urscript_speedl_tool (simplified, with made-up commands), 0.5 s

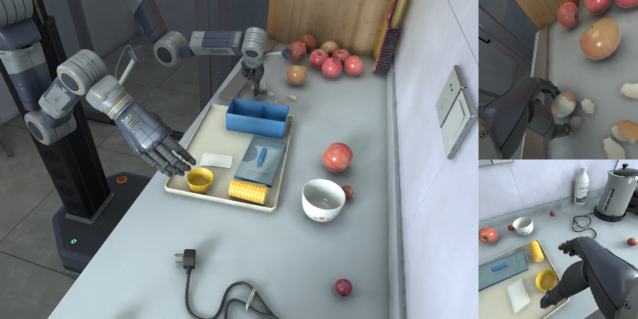R -121 475 578, 50 79 35, 50 7 -86, 96, tips 15 -12 123, 21 106 124, 4 106 125, -13 107 122, -28 104 102. L 77 604 1075, 0 100 0, -6 0 -100, 54, tips 15 -12 125, 24 -82 125, 6 -81 125, -9 -40 66, -21 -39 59. Base. Camera 624, 2 66 75, 100 -3 0

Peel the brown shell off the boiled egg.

right: speedl(in_tool([0.000, 0.000, 0.000, 0.00, 0.00, 0.00]), a=5)
right: rq_move(0)
right: set_thumb([0.000, 0.000, 0.000])
right: set_index([0.000, 0.000, 0.000])
right: set_middle([0.000, 0.000, 0.000])
right: set_ring([0.000, 0.000, 0.000])
right: set_little([0.000, 0.000, 0.000])
left: speedl(in_tool([-0.001, -0.001, -0.041, 0.00, 0.00, 0.00]), a=5)
left: rq_move(110)
left: set_thumb([0.000, 0.000, 0.000])
left: set_index([0.000, 0.000, 0.000])
left: set_middle([0.000, 0.000, 0.000])
left: set_ring([0.000, 0.000, 0.000])
left: set_little([0.000, 0.000, 0.000])
set_base([0.000, 0.000, 0.000])
